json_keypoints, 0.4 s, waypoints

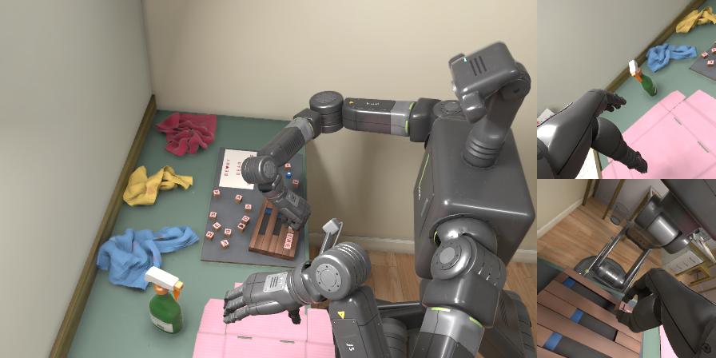R 371 -42 63, 1 0 -100, -100 0 -1, 5, tips 15 32 125, 16 59 125, 6 45 63, -10 42 56, -22 41 51. L 377 350 275, 0 0 -100, -100 0 0, 96, tips 15 12 123, 21 -106 124, 4 -106 125, -13 -107 122, -28 -104 102. Base. Camera 337 762 1014, 10 -71 -70, -97 -22 8
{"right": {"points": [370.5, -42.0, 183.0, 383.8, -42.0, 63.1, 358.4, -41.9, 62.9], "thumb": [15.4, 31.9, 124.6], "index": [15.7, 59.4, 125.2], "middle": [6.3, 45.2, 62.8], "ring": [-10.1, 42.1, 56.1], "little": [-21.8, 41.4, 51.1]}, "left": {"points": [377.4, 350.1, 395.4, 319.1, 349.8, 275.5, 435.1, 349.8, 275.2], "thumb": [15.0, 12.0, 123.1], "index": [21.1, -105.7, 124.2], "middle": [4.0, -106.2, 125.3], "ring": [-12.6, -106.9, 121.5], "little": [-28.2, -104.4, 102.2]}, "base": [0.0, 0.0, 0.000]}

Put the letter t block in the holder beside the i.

{"right": {"points": [369.0, -42.8, 172.4, 380.9, -41.6, 52.6, 360.9, -41.5, 52.3], "thumb": [16.9, 44.8, 121.1], "index": [17.5, 47.1, 121.5], "middle": [6.3, 45.2, 62.7], "ring": [-10.6, 41.7, 56.6], "little": [-21.1, 40.5, 51.7]}, "left": {"points": [377.5, 349.7, 395.4, 319.4, 349.6, 275.5, 435.4, 349.6, 275.4]}, "base": [0.3, 0.7, 0.000]}
